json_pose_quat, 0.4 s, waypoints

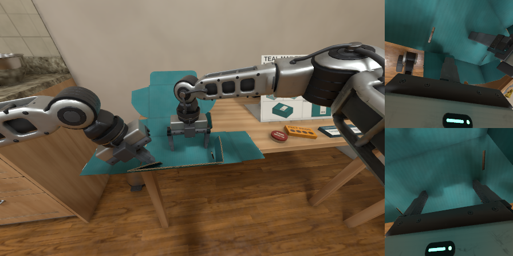R 461 -40 795, 0 0 -100, -1 -100 0, 109. L 383 80 828, 14 -42 -90, 20 -88 44, 0. Base. Head -7 36. Camera 125 -11 1120, 80 -10 -59, -12 -99 0
{"right": {"position": [0.461, -0.040, 0.795], "rotation": [0.000, 1.000, -0.005, 0.002], "gripper": 0.109}, "left": {"position": [0.383, 0.080, 0.828], "rotation": [0.220, 0.968, 0.113, 0.044], "gripper": 0.000}, "base": [0.000, 0.000, 0.000], "head": [-0.122, 0.632]}

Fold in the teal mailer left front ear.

{"right": {"position": [0.461, -0.040, 0.785], "rotation": [0.001, 1.000, -0.005, 0.000], "gripper": 0.110}, "left": {"position": [0.385, 0.081, 0.826], "rotation": [0.220, 0.968, 0.113, 0.043]}, "head": [-0.119, 0.631]}
